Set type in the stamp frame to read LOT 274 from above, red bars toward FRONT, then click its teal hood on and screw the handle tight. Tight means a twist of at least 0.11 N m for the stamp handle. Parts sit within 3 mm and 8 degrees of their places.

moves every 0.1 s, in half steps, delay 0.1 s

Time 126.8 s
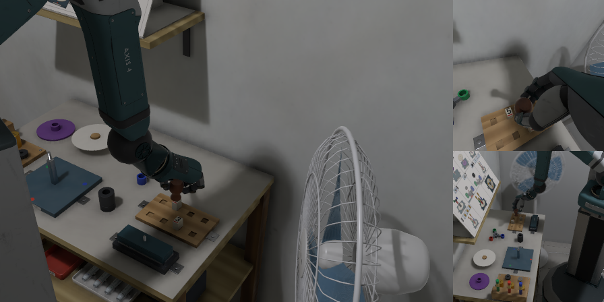C536 R478671443481589540598514517024t515527624i524566625m506566625e453535406

R448498407498508501500
R451500412498508501500
R459506429500508500500
R474516452500506500500
R488518477
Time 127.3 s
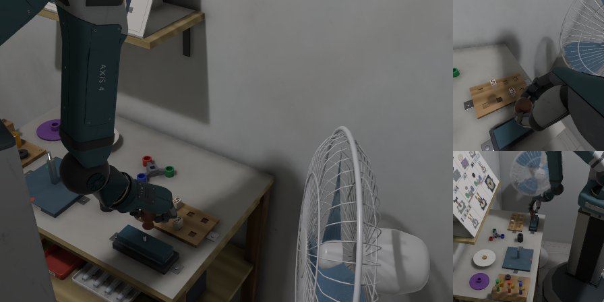C536 R468672423483589542599514510024t515527624i524566625m506566625e456535402

hold
R499502498
hold
hold
R497504499496494498500
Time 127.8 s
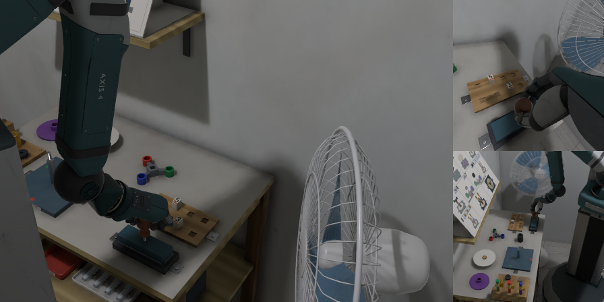C536 R467674422483590541599514510024t515527624i524566625m506566625e457537403

R494508499494486494500
R496512500494488494500
R498512501
R500514500
R500516500
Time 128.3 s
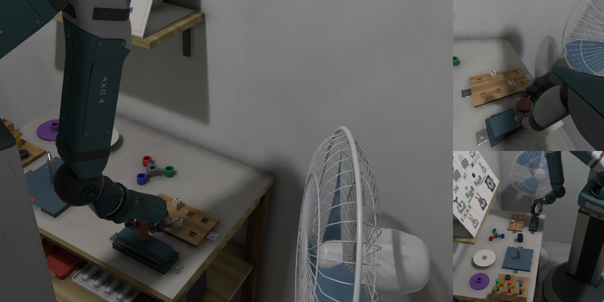C536 R466676422484591537598511516024t515526624i524566625m506565625e458539404

hold
Rt503518495m500494498
hold
R499500498
hold
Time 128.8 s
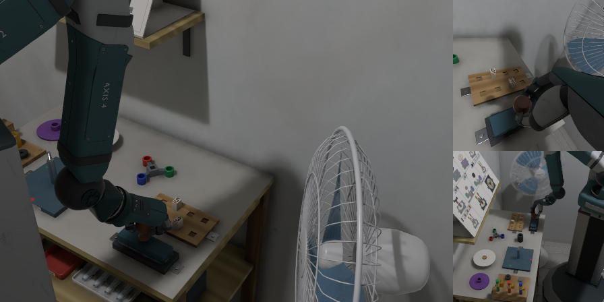C536 R466678422483591537598511516022t515527624i524567625m506562624e459541405

R499496498503504501500
R501492497506508501500
R500490496511514502500
R501494494512518504500
R500498496509512504500
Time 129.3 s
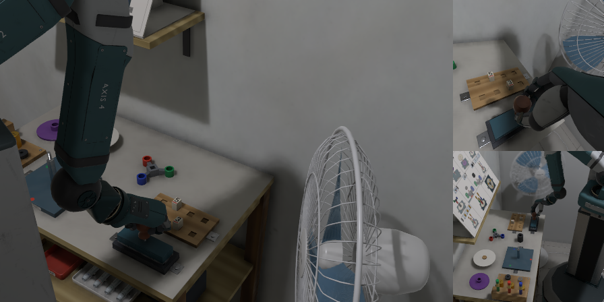C536 R466676421485588544599512508022t515527624i524567625m506562624e459541404

hold
hold
R500500500500500500500
hold
R500502500499498498500
R498504501t503518495i498488497m500496498
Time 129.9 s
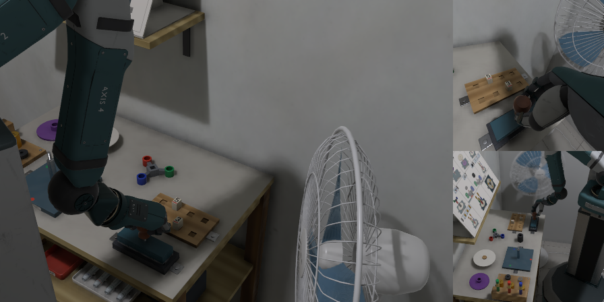C536 R466676421486588546599513506022t515527624i524567625m506562624e460542404

R498508501499498498500
R500510500
R500514500
R500514500
R500510500
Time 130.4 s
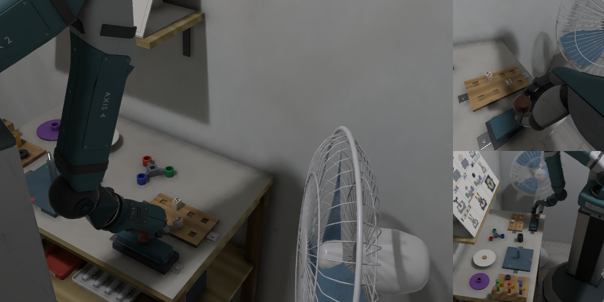C536 R466679421486588545599512507022t515528624i525567625m506563624e461545406

hold
R500504500500500500500
hold
Rt502513496i498491497m500497499
Rt501504499i499497499m500499500
Rt500499500i500501500m500501500
Rt500497500i500503500m500503500
Rt500495500i500505500m500505500
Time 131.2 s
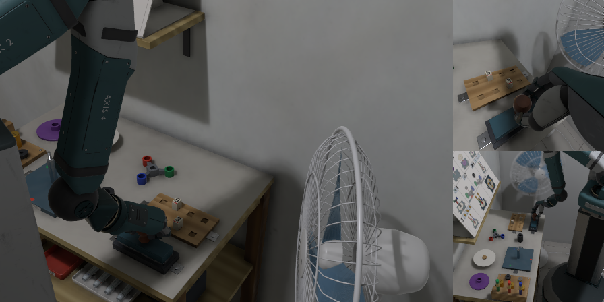C536 R466679421486588545599512507024t516527624i525568625m507563624e461545406

Rt500488500i500511500m500515501
Rt500490500i499509500m500513501
R500500500t500494500i499505500
hold
hold
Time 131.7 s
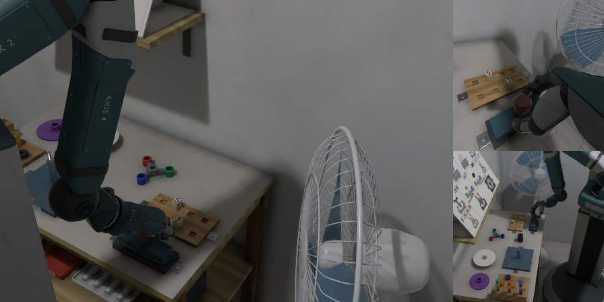C536 R466680421486588545599512507048t516515624i524578625m507578625e461546406

R501500502497498499500
R500498504484482501500
R503496508468466501500
R504494510462456503500
R502494511462452503500
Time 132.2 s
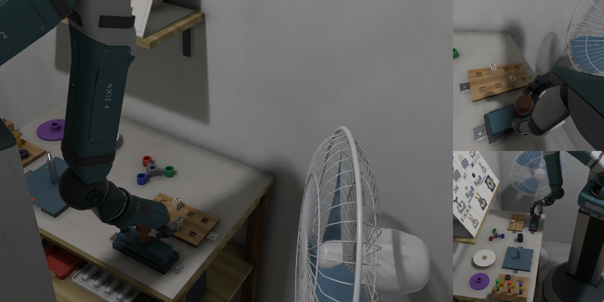C536 R466680422480593530597514521048t516515624i524578625m507578625e459541405

R502494511463450505500
R503494512464450506500
R502494511467450507500
R502496511468448509500
R500498512470448509500
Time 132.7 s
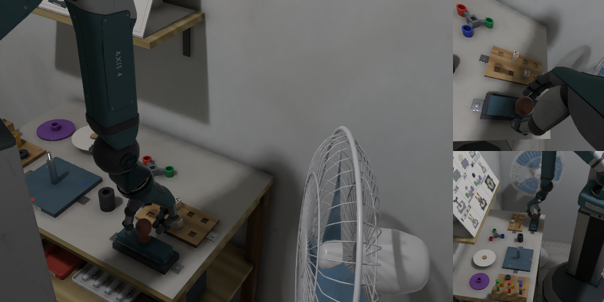C536 R467678423471594484576532556048t516516624i524578625m507578625e453532403

R499498510471448511500
R498498508473446513500
R498500508474446514500
R499500510476446515500
R499500510481450515500
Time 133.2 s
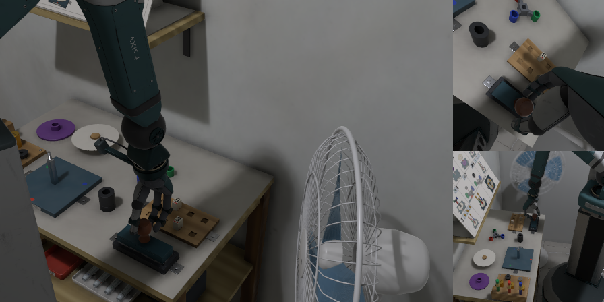C536 R467678424477584450539555574048t516516624i524578625m507578625e451534407

R499498506488468510500
hold
R499500498498498501500
R500500500
hold
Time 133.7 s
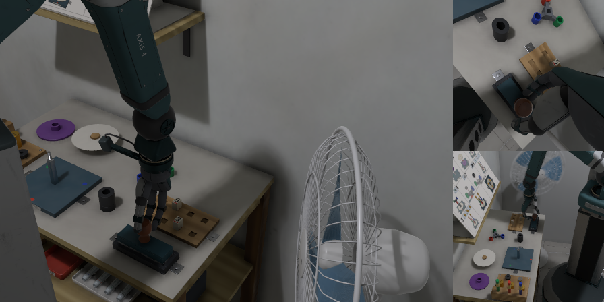C536 R467677424481580443525561576048t516516624i524578625m507578625e451536408

Rt499505500i500495500m500495500
hold
Ri500495500
Rt500504500i500495500m500495500
Ri500495500m500495500
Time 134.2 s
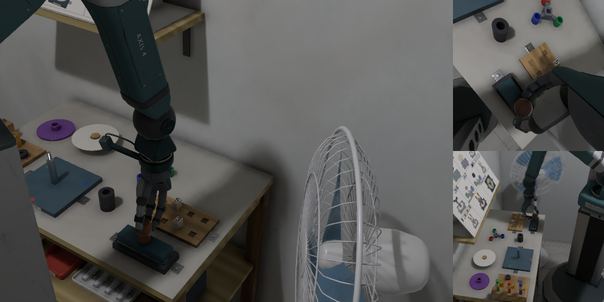C536 R467677424481580443525560576037t515520624i524572625m507573625e451536408

Rt500503500i500495500
Rt500503500i500495500m500495500
Rt500504500i500495500m500495500
Rt500499500i500499500
Rt500503499i500498499m500499499
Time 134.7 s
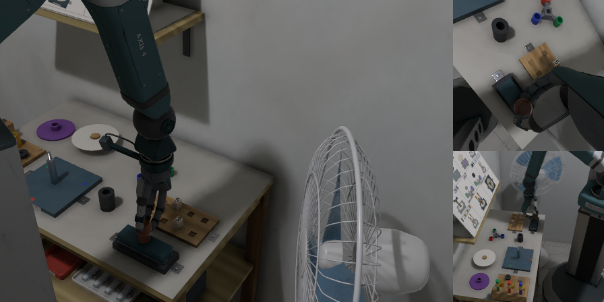C536 R467677424481580443525560576029t515522624i524567626m507566625e451536408

Rt501511498i499494498m500497498
Rt502518496i499491498m499494498
R500500500500508500500t501514497i499493498m500495498
R505500497500544500500i499492498m500494498
R508500495500582500500t502514497
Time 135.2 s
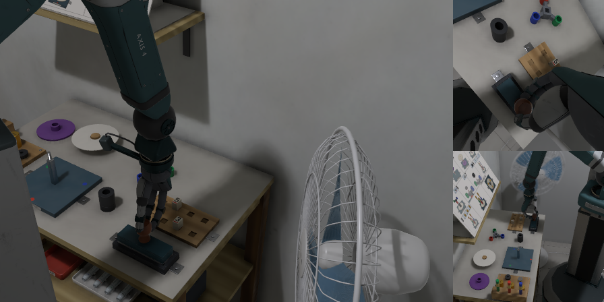C536 R467677424474580445534560572027t514524624i524566625m507566625e452536408

R511500491500606500500m500493498
R508500490500610500500t502515497i498492498
R504502488500610500500t502518496i498491498m499492498
R501502487500610500500t502519495i498490497m499492497
R500502486500612500500t503519495
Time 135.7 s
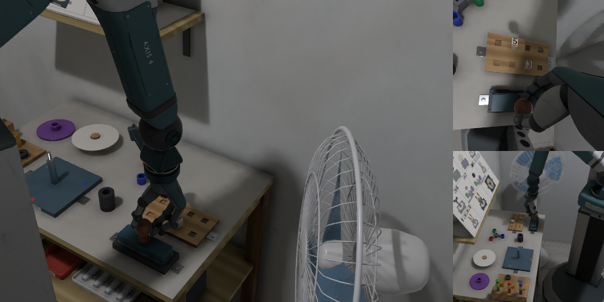C536 R467678423441580489578560514027t514524624i524566625m506566625e455535403

R496502486500612500500m500492497
R494502487500610500500
R492502488500610500500
R489502490500610500500
R489502493500610500500
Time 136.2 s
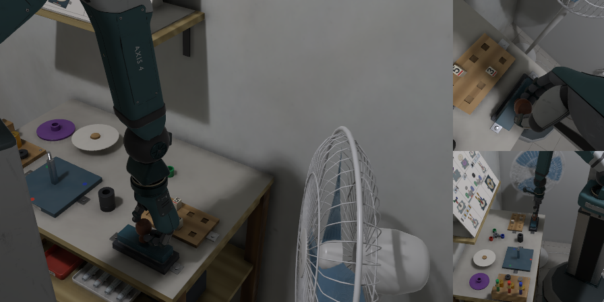C536 R467678422458580543556560443027t515524624i524566625m506566625e455532401

R487502494500612500500
R485502498500612500500
R486502500500610500500
R488502503500606500500
R489502505498588501500
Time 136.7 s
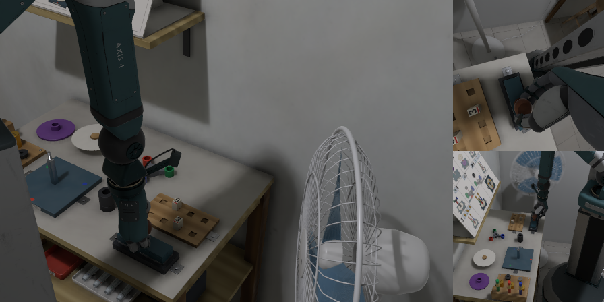C536 R466678422512579559485561422027t515524624i524566625m506565625e451531405

R492502505498564501500
R496502505500534500500
R499502503500512500500
hold
hold
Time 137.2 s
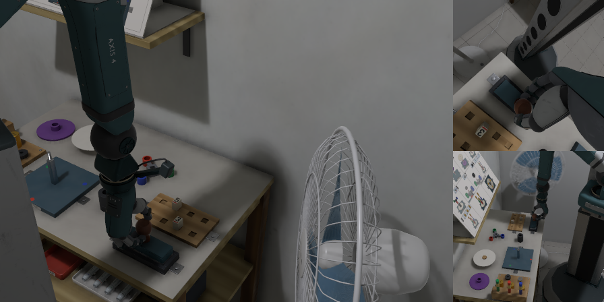C536 R465678422529580553462560430028t515523624i524566625m506566625e449531406

Rt502515496i499493498m500494498
Rt500505499i500498499m500498499
Rt500499500i500501500m500501500
Rt500497500i500503500m500503500
Rt500495500i500505500m500505500
Rt500493500i500510500m500511500
Rt500496500i500508500m500508500
Ri500505500
R500500500500492500500t501501500i500501500
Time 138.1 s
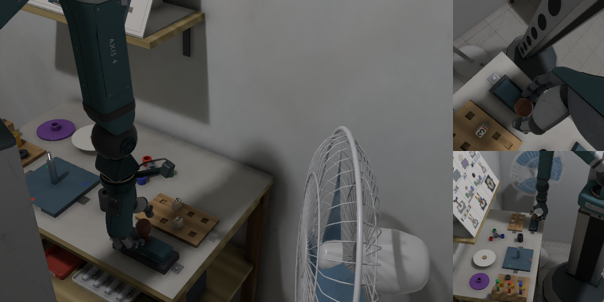C536 R465678422529580553462560430044t515517624i524576625m507576625e449532407

R505498497500452500500
R511496495500408500500
R515498498500382500500
R514500500500378500500
R512500504500376500500
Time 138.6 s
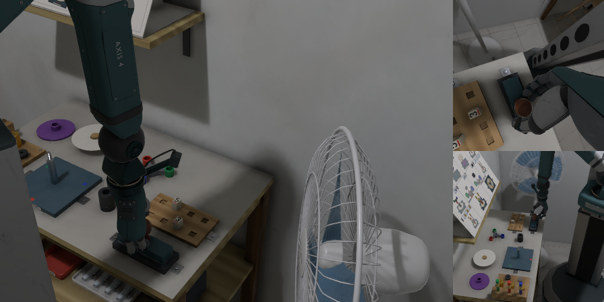C536 R466678422491580560512560421044t515518624i524576625m507576625e453532402

R511500507500376500500
R510500508500378500500
R509500511500378500500
R506500513500376500500
R504500514500376500500
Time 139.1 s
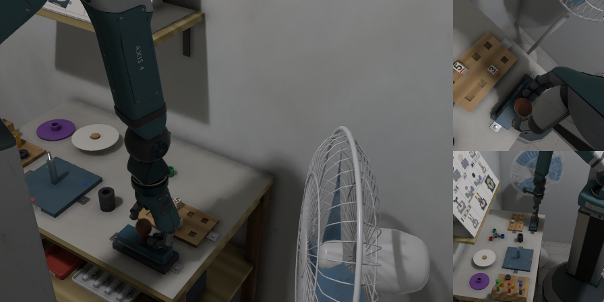C536 R467678423443580520575560473044t515518624i524576625m507576625e456534401

R500498514500376500500
R497498514500378500500
R494500513500378500500
R493500511500376500500
R489500509500376500500
